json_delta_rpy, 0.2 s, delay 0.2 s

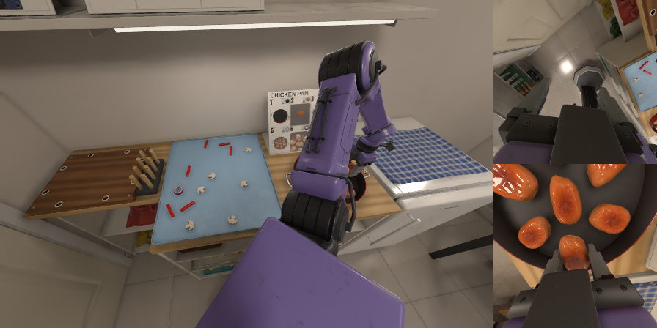R -1 -693 64, 0 0 -100, 70 -72 0, 50. L 492 320 405, 0 0 -100, 0 -100 0, 94. Base. Head -54 49. Camera 96 -64 611, 39 -54 -75, -81 -58 0

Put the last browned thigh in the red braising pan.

{"right": {"position": {"x": -1.3, "y": -1.2, "z": -16.4}, "rotation": {"roll": 0.0, "pitch": 0.0, "yaw": -0.6}, "grip": 0.47}}
